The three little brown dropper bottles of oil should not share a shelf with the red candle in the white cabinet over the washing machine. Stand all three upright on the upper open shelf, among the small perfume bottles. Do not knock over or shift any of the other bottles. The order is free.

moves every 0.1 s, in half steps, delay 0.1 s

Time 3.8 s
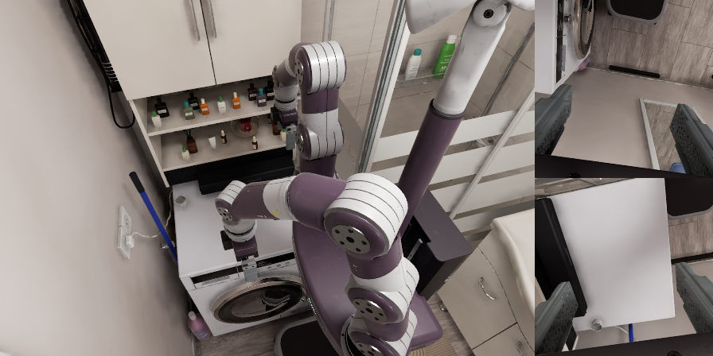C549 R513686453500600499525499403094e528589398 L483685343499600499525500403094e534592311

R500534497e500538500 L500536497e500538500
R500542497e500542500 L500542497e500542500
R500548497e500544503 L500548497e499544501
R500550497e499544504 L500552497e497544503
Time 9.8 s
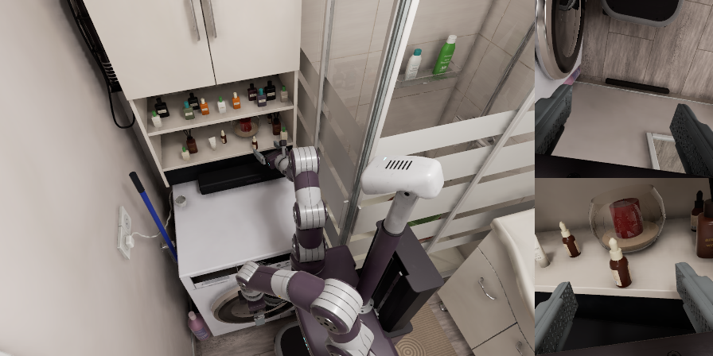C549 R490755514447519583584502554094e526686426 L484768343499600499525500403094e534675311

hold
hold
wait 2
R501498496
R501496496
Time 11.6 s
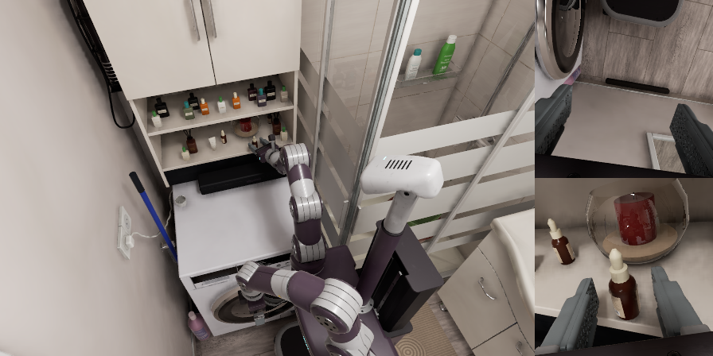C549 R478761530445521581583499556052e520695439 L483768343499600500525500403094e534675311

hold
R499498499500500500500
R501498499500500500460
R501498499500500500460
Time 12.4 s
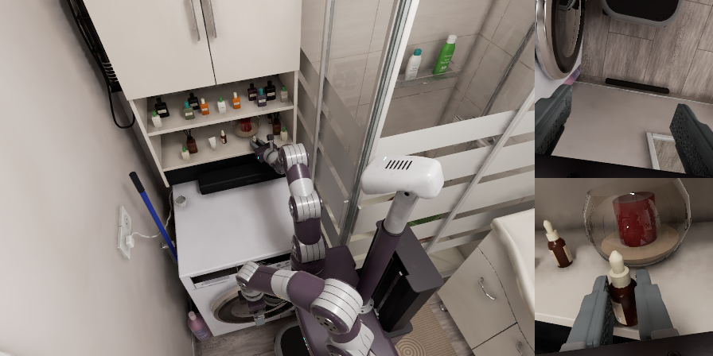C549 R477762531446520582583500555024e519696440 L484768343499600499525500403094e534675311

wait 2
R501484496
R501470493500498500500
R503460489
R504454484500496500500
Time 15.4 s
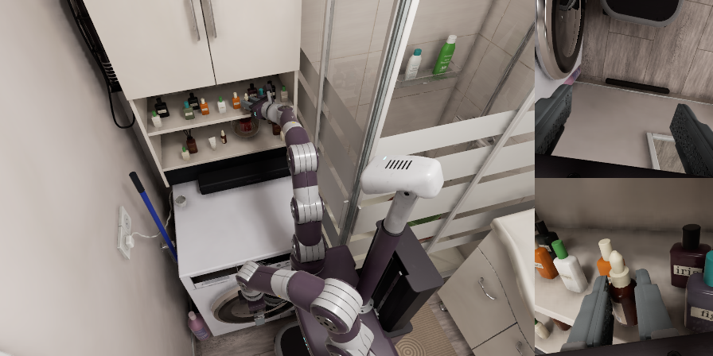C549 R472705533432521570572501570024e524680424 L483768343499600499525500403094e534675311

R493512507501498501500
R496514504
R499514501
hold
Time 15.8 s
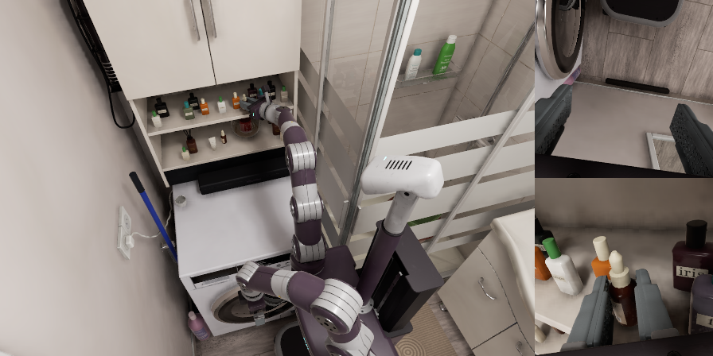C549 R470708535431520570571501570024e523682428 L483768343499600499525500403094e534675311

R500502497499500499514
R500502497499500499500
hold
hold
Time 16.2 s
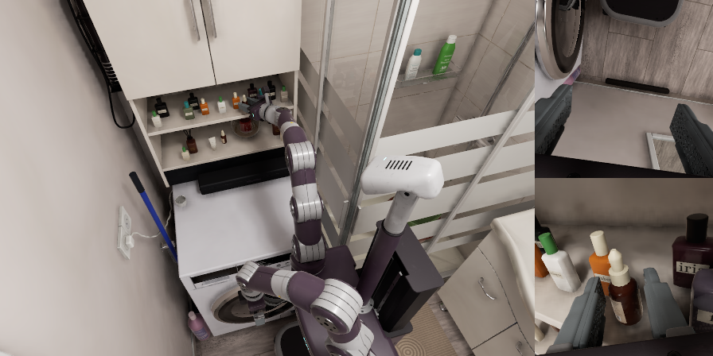C549 R470710536431520570571501570038e523682428 L483768343499600499525500403094e534675311

hold
hold
R508496486499502499500
R517492475499506499500
R520490469499506499500
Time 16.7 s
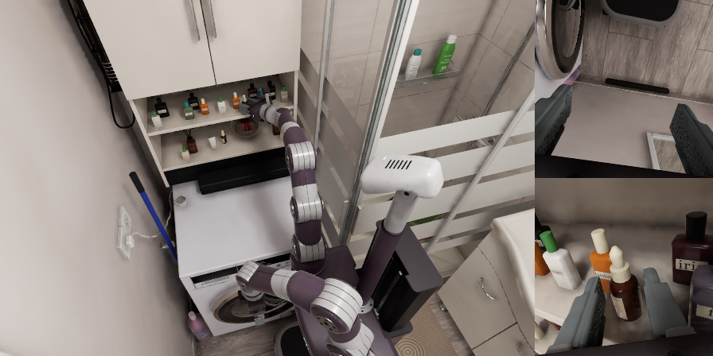C549 R471709534432521570572501569038e523682427 L483768343499600499525500403094e534675311

R518496465499506499500
R515504453499506499500
R511514443500506500503
R501528445500504500500
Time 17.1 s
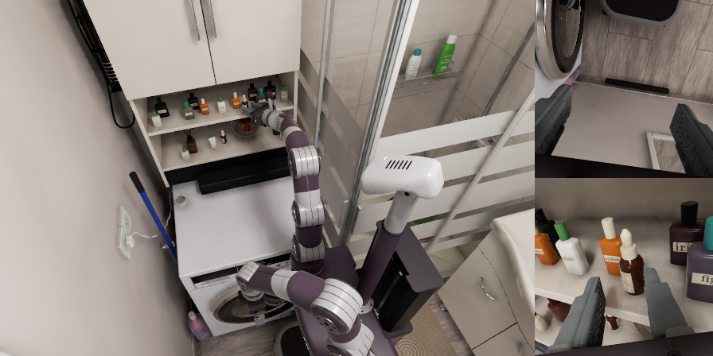C549 R475709525436522573575501566038e525678418 L484768343499600499525499403094e534675311

R493544453499502499504
R482562470497500497500
R472572486497500497500
R467576499497500497500
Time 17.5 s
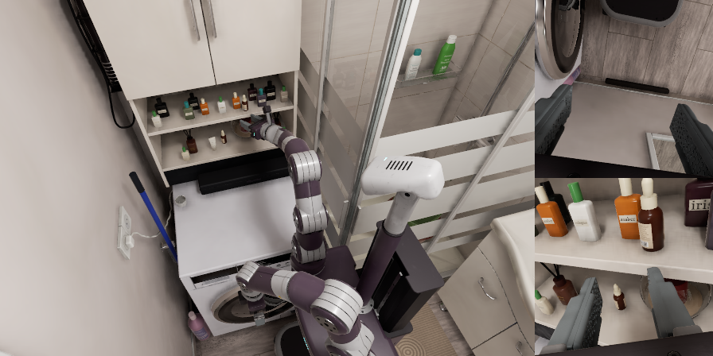C549 R473720517437523574576501564045e525677412 L484768343499600499525500403094e534675311

R463574506496500499500
R456578518496500499500
R449582528497498497500
R448584535497498497500
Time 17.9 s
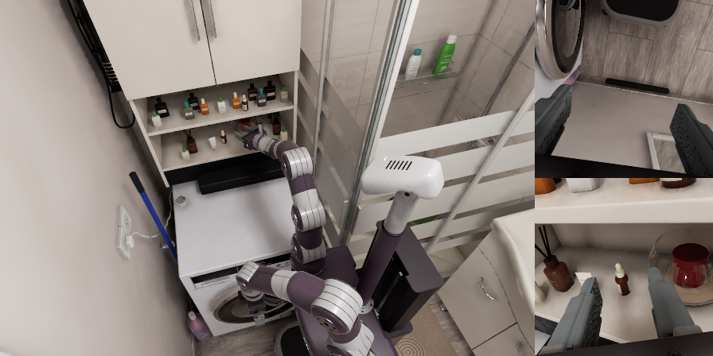C549 R464737520438526574577501564045e520682421 L484768343499600500525500403094e534675311

R451576538497498497500
R459562533499498499500
R470544524
R486522511
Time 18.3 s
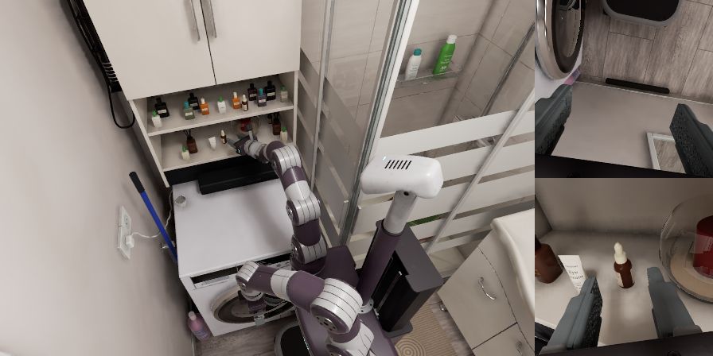C549 R454753528437528572575501566045e512692434 L483768343499600500525500403094e534675311

R497504503500500500500
hold
hold
hold
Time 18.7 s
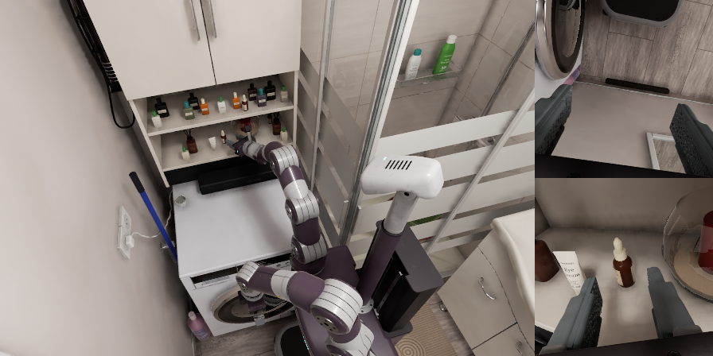C549 R452755529437528572575501566045e511695436 L483768343499600499525500403094e534675311

hold
hold
R501496499
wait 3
R489506511500498500500
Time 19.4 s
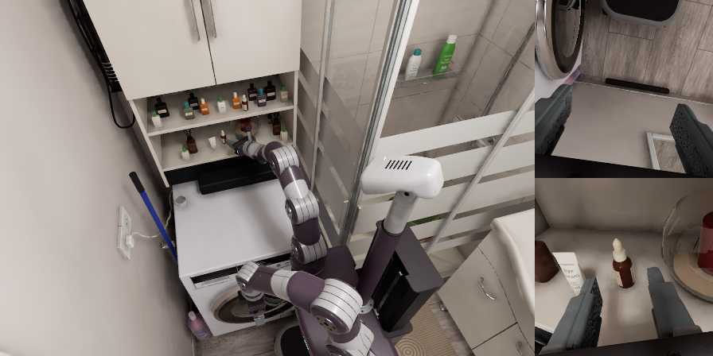C549 R452755529437528572575501566045e511695436 L483768343499600499525500403094e534675311

R473514527499498499500
R460520537499498499500
R458520540499498499500
R463520537499498499500
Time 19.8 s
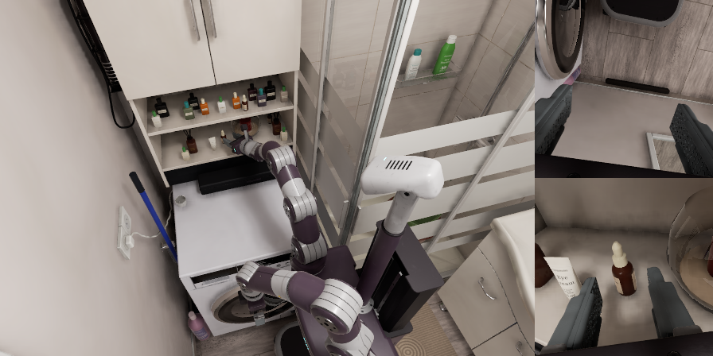C549 R447758535436530571575501567045e508700441 L483768343499600500525500403094e534675311

R472514531499498499500
R479510524
R484506518
R493502510
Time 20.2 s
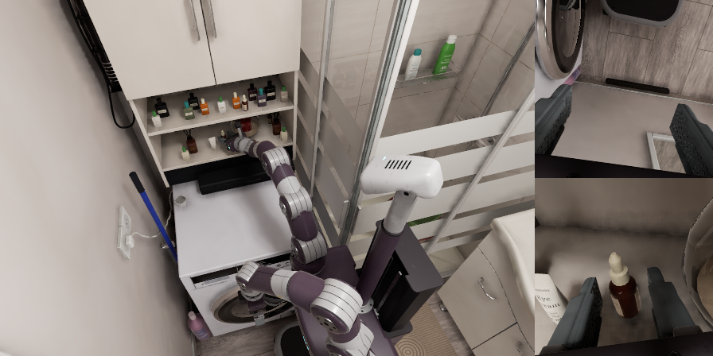C549 R441762542436531570574501568045e504707447 L483768343499600500525500403094e534675310

hold
hold
hold
hold
R500498497500500500460
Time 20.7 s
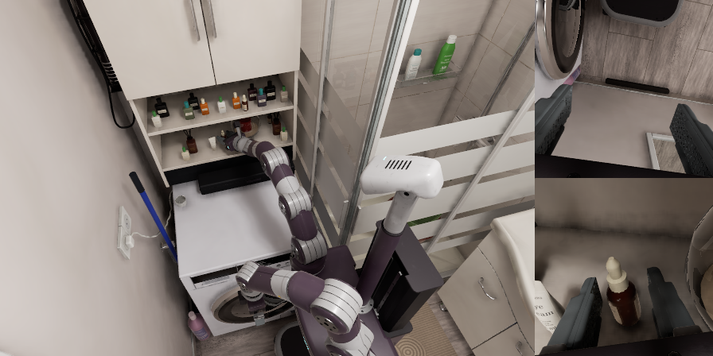C549 R440762543436531570574501568045e503709448 L483768343499600499525500403094e534675311

R500498497500500500460
R501496499500500500467
hold
hold
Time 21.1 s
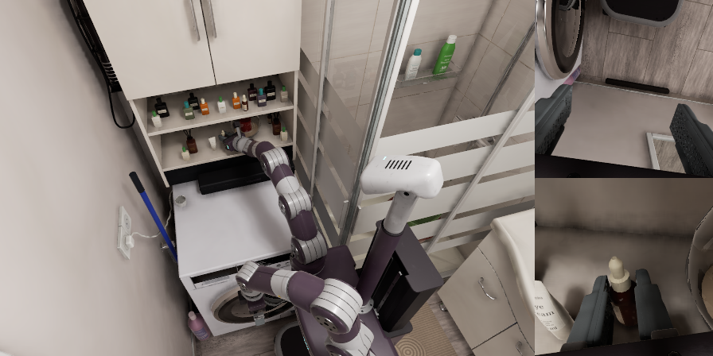C549 R439762543436531570574501568024e503709448 L483768343499600499525500403094e534675311

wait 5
R501498496
hold
hold
hold
R501486493
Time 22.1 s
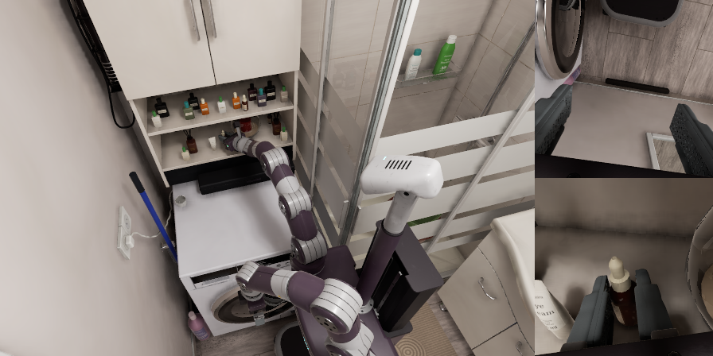C549 R439762543436531570574501568024e503708448 L483768343499600499525500403094e534675311

R504478487
R510476476501502499500
R513480467500504500500
R514478458500506500500
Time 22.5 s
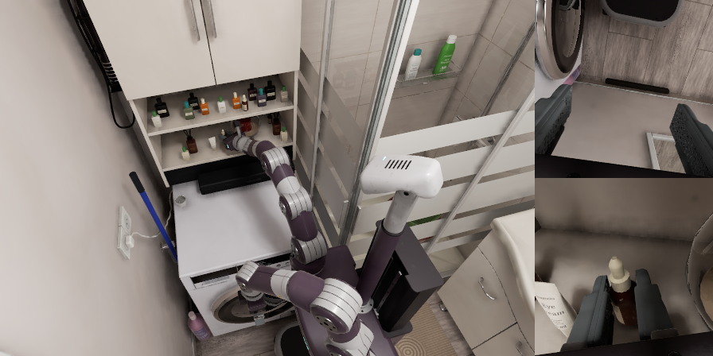C549 R440759541436531570574500567024e504705446 L483768343499600499525500403094e534675311

R515472448
R517456441500504500500
R515440436
R517426435
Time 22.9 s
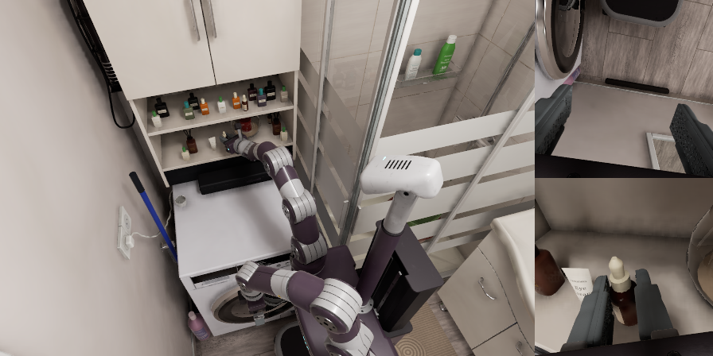C549 R443753531439531573577500564024e506696436 L483768343500600499525499403094e534675311

R515422436
R513426442
R507432450
R503432458
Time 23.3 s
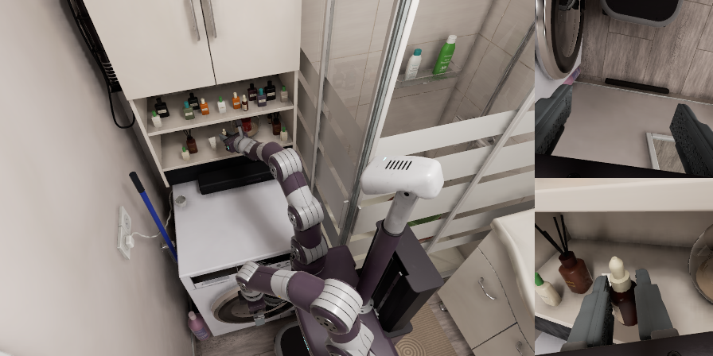C549 R447737518439531573577500564024e512685422 L483768343499600499525499403094e534675311

R499428465
R496426476
R491428489
R490432501
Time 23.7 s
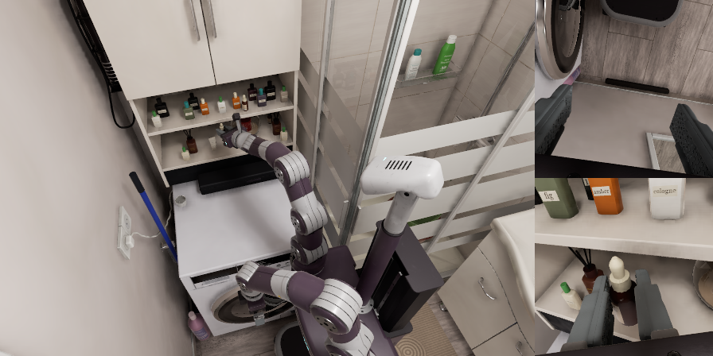C549 R446723511439531573577500564024e516679413 L483768343499600499525500403094e534675311

R489436509500502500500
R490442510
R493448510501504501500
R496452510
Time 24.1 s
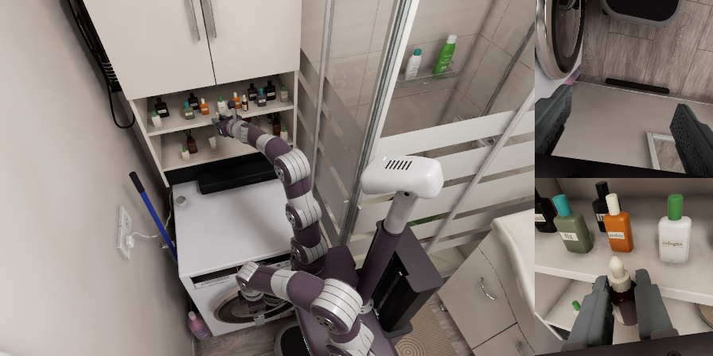C549 R443710512440532573577500563024e516676412 L483768343499600499525500403094e534675311

R497466508e494502506 Le500500500
R499482504
R503496500500502500500
hold
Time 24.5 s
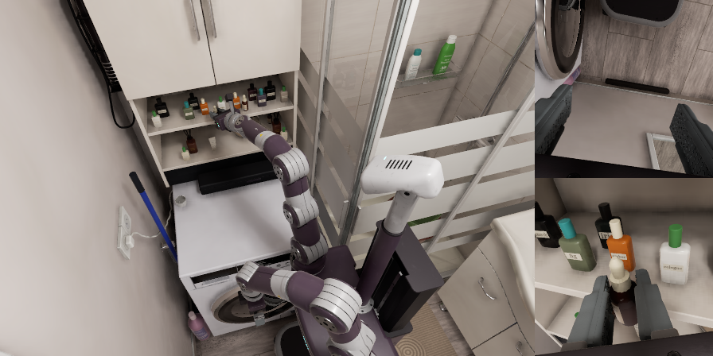C549 R442705514441532574578500563024e515677413 L483769343500600499525500403094e534675311

hold
R487502516
R473504535
R466506542
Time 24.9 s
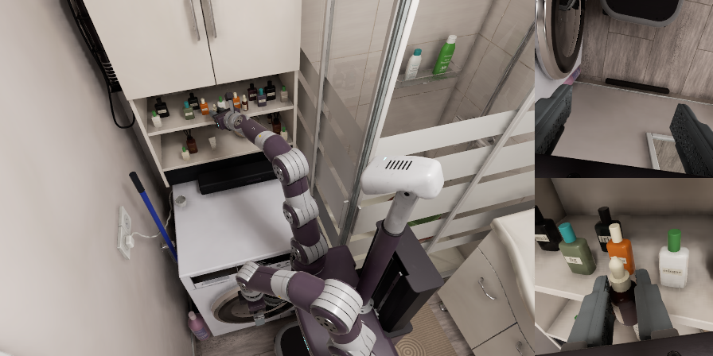C549 R442704515441531574578500562024e514677414 L484768343499600500525500403094e534675311

R469504540
R477504528
R484508516
R492512506
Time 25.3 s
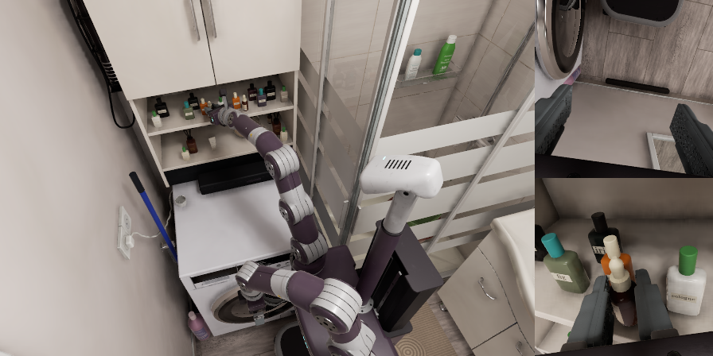C549 R435707524441532574578500562024e508682422 L483768343499600499525500403094e534675311

R497514503
R500510500
R501504499500498500514
hold
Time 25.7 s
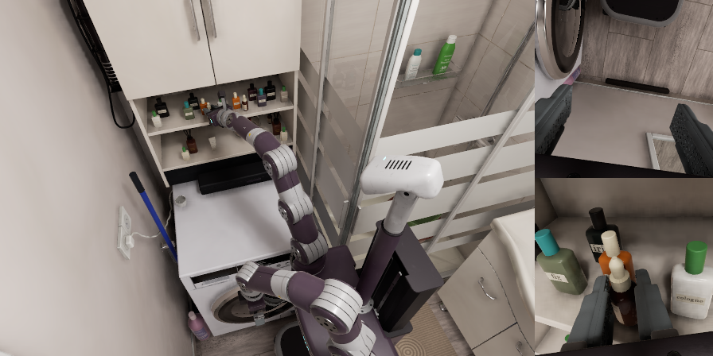C549 R434709525441531575579500562024e507683424 L483768343499600499525500403094e534675311

R501500499500500500500
hold
hold
hold
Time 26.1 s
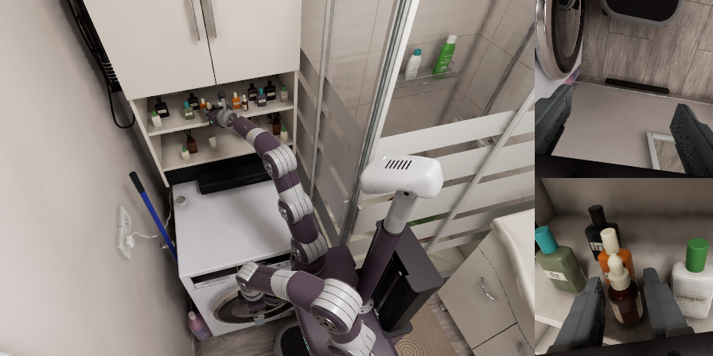C549 R434710525441531574578500562038e507683424 L483768343499600499525500403094e534675311

hold
R516498482
R530498465500500500468
R544496448
R552500436
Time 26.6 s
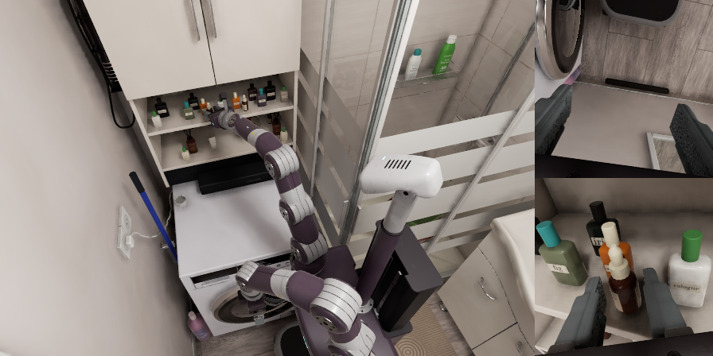C549 R437710522441532574578500562024e509681421 L483768343500600499525499403094e534675311

R554502432
R551504435
R537506455
hold
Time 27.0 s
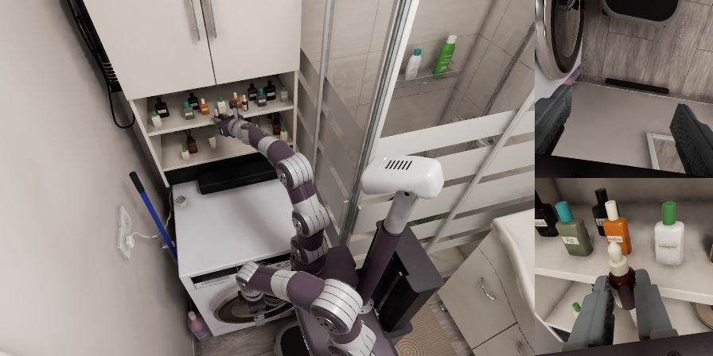C549 R447709509440530574578500562023e518678408 L484768343500600499525500403094e534675311

R503502497
hold
hold
hold
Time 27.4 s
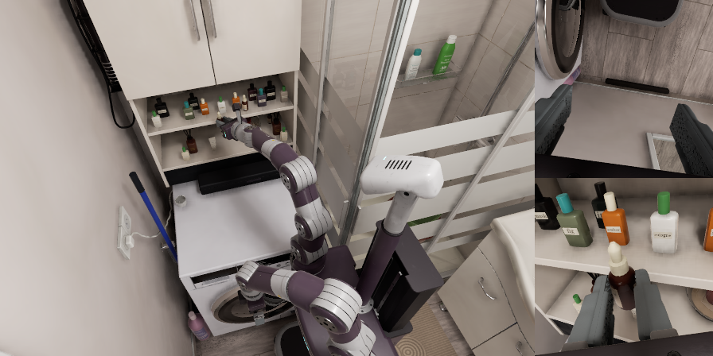C549 R449710507441531574578500562023e520677406 L483768343500600499525499403094e534675311

hold
R524538518492514494500
R544578538484528490500
R555588544484534490500
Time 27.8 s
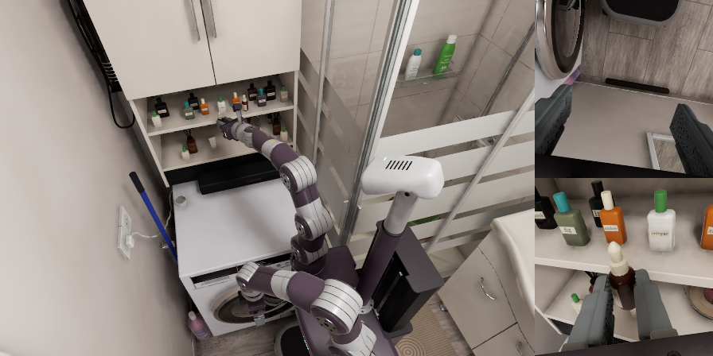C549 R451713508444534576580500559023e519677406 L483768343499600500525500403094e534675311

R559582540487534490500
R561572535493534490500e489538523 Le500500500
R561564532496534490500e489544520 Le499500499
R561558530499532493500
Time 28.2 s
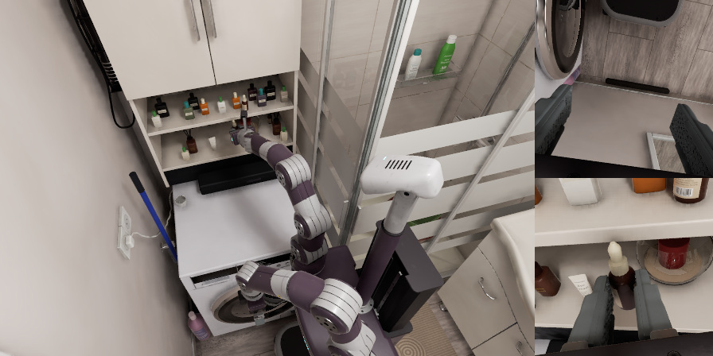C549 R462731517466545583592499539023e516683412 L483768343499600500525500403094e534675311

R559552528503530494500
R555546527506528494500
R552538524508526497500
R547534521511524497500
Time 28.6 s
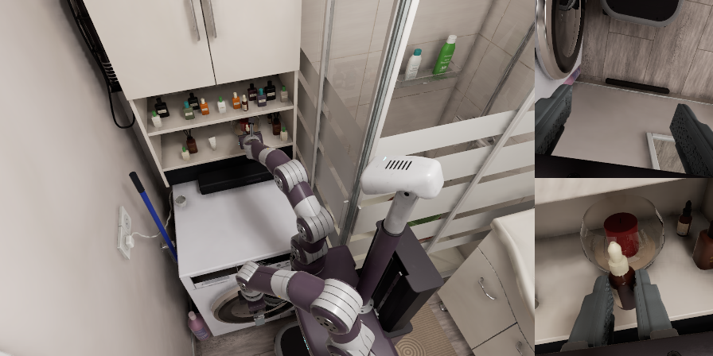C549 R475743524487545588598494518023e515692416 L483768343499600499525500403094e534675311

R542528520513522499500
R537524517516518501500
R533520516520516503500
R527516513521512504500
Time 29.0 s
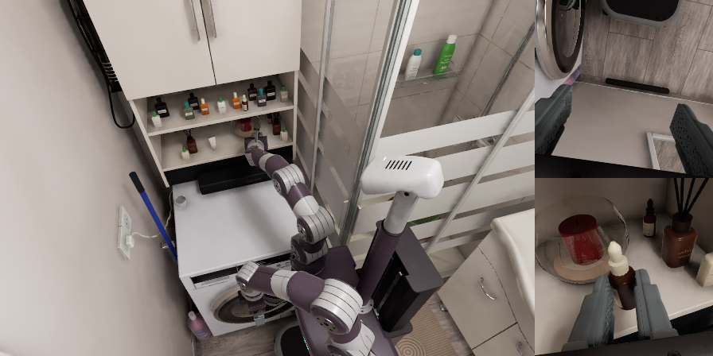C549 R484750528501538593600492502023e514700419 L483768343499600499525500403094e534675311

R520514511520508506500
R516514510521506507500
R510512507520502506500
R503506503513500504500
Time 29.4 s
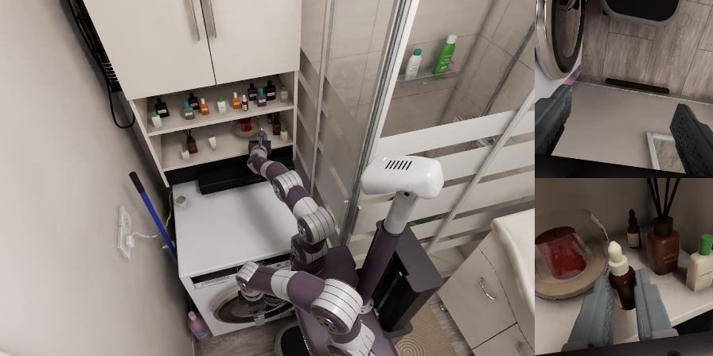C549 R488754532507524597600497494023e514710420 L483768343499600499525500403094e534675311

R501500499
hold
hold
R499484496
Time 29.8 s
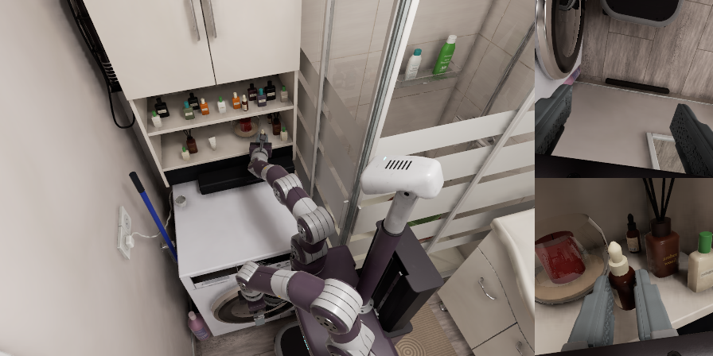C549 R489755532507518598600499493023e514713420 L483768343499600499525500403094e534675311

R496470490500498500500e501476493 Le500500500
R490464482500496500500e501466487 Le499500499
R483462472500496500500e503464483 Le499500499
R473450462500494500500e501450476 Le499500499
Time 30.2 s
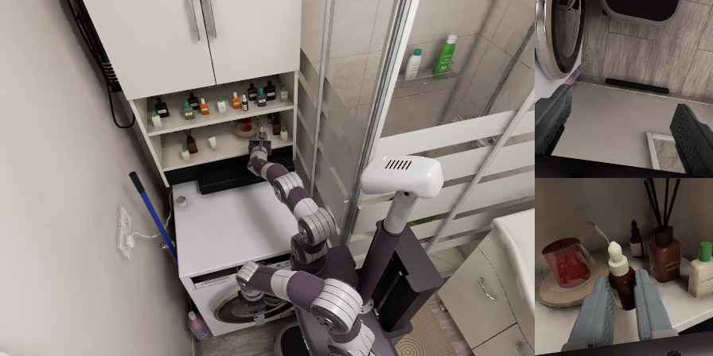C549 R487751530505518598600499495023e514708419 L483768343499600499525500403094e534675311

R466436452499492501500e504436470 Le501500501
R463430449496490501500e508430466 Le501500501
R463428455493486499500e510430467 Le501500501
R465428465490484499500e510434473 Le501500499
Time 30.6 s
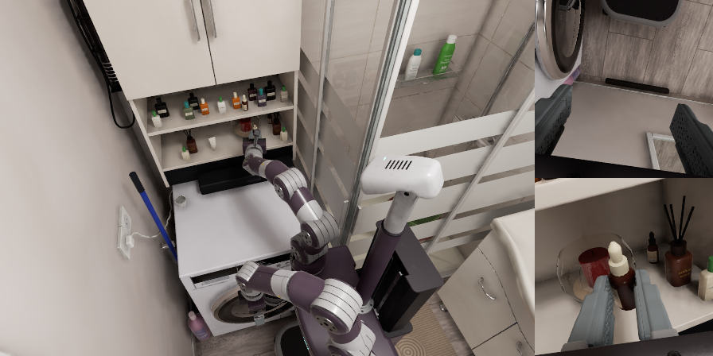C549 R480739521499519598600499501023e515696412 L483768343499600499525500403094e534675311

R466428475486484500500e510438479 Le501500499
R465428482486484500500e508448483 Le501500499
R462426484490484499500
R462424487493484499500
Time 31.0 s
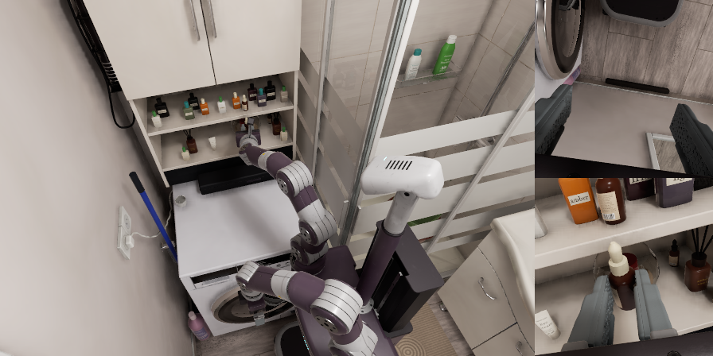C549 R474726516490527596599499511023e517683407 L483768343499600499525500403094e534675311

R463424489494482500500
R469432492497482500500
R475444494500486500500
R484466496
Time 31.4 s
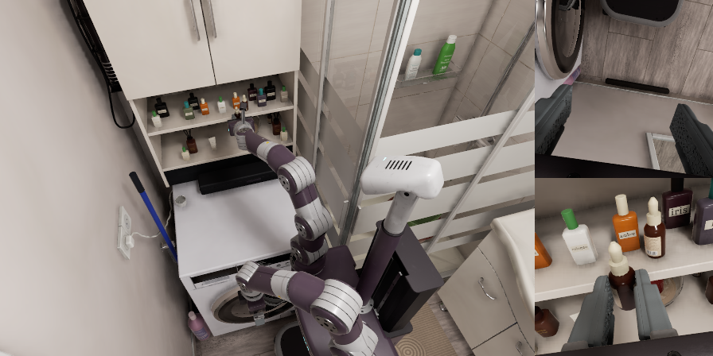C549 R465710514479532592597500523023e519677405 L483768343499600499525500403094e534675311

hold
hold
hold
hold
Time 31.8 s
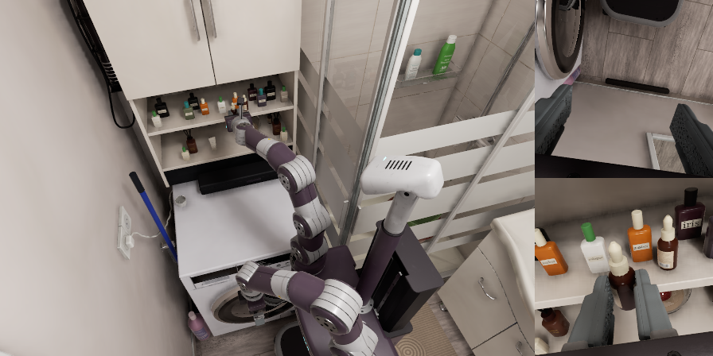C549 R462705513475532591596499527023e519676405 L483768343499600499525500403094e534675311

R501496499500498500500
R504498499
hold
hold
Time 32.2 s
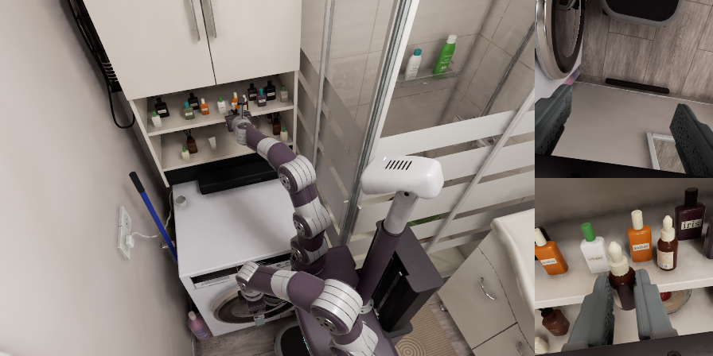C549 R463705513474532591596499528023e519676405 L483768343499600499525500403094e534675311

hold
R496498516
R490498533
R487502544
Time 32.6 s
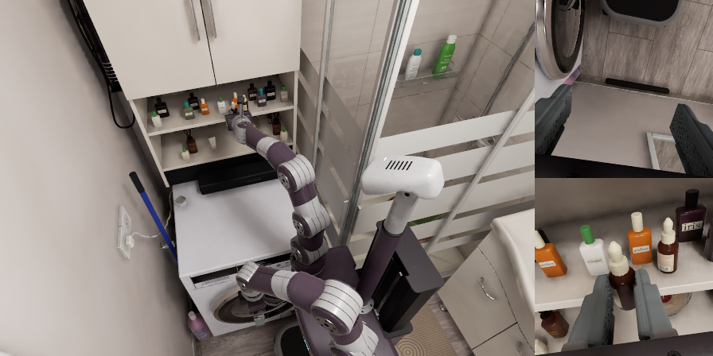C549 R462705516474533591596499528023e518676406 L483768343499600500525500403094e534675311

R487502547
R490500538
R494502525
R497504514
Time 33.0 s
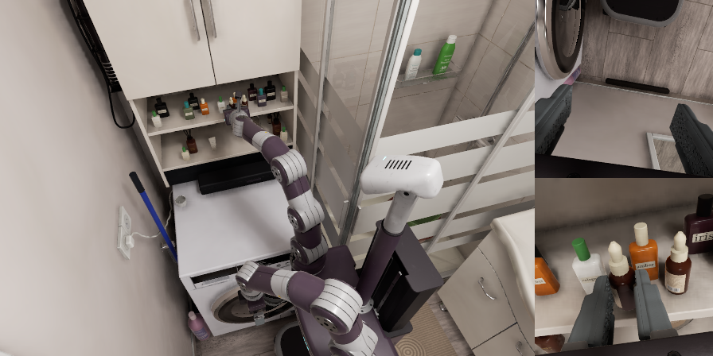C549 R459706524474533591596499528023e514679414 L483768343499600499525500403094e534675311

R497510508
R497514506
R500514503
R501508499
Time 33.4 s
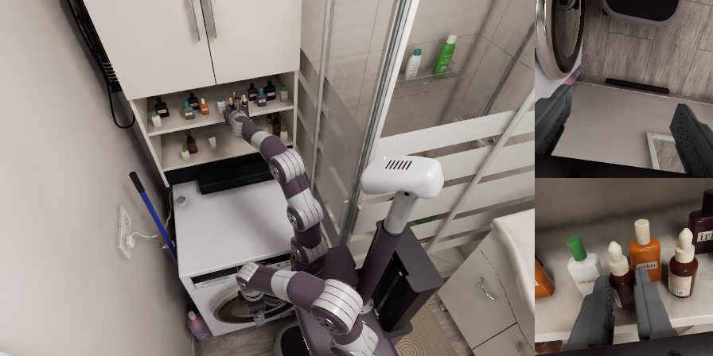C549 R458709527474532591596499528023e512680416 L483768343499600499525500403094e534675310

R503502497500500500514
hold
hold
hold
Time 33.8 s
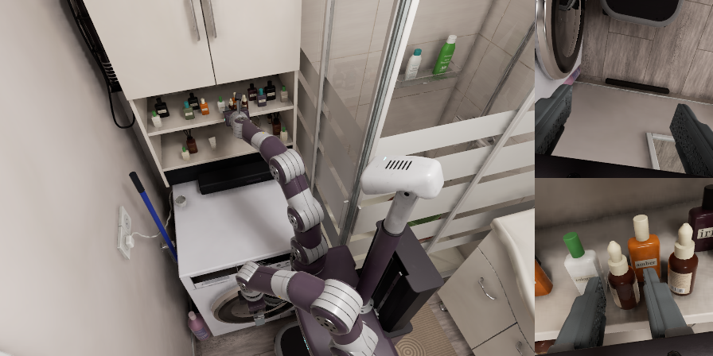C549 R459710527474532591596500528037e512681417 L483768343499600499525500403094e534675311

hold
hold
R510496487500502500500
R518496476501504499500
R524500467503504500500
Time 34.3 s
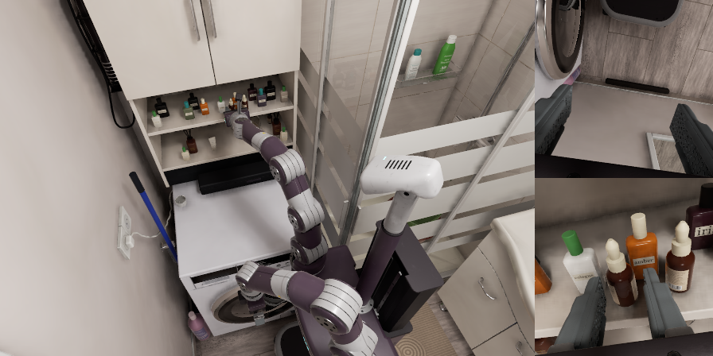C549 R460710526475532591596499527037e512680416 L483768343499600499525500403094e534675311

R530510465504506501500
R535532470504508501500
R541550479504508501500
R541560493504510501500
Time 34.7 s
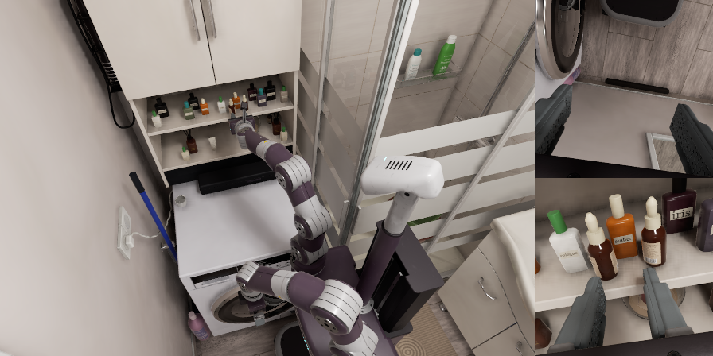C549 R466715519479529593597499523037e516680409 L483768343499600499525500403094e534675311

R540564503504512501500e499522507
R538568513506514500500e490518521
R540572520506516500469e483520534
R542576528507520501500e480534540 Le499500501
